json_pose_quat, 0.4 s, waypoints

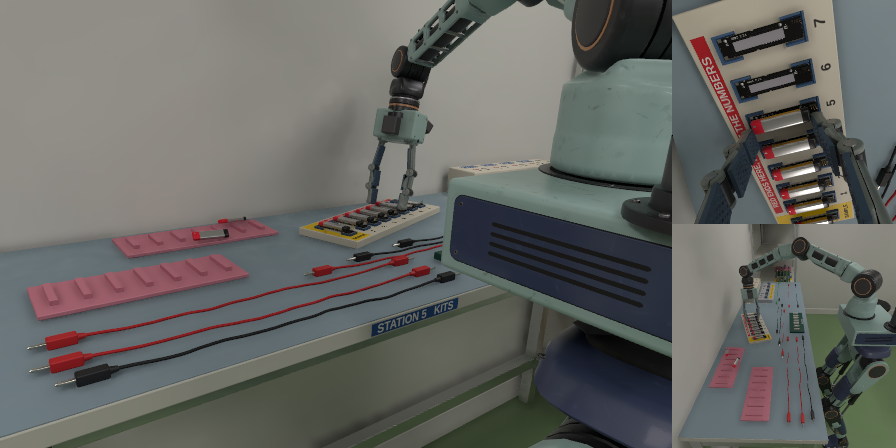R 600 -234 47, -7 21 -97, -95 -32 0, 61. Base. Camera -188 500 284, 77 -58 -27, -60 -80 4
{"arm": {"position": [0.600, -0.234, 0.047], "rotation": [0.066, -0.808, 0.578, 0.092], "gripper": 0.061}, "base": [0.000, 0.000, 0.000]}

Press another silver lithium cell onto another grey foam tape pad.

{"arm": {"position": [0.600, -0.235, 0.043], "gripper": 0.071}}
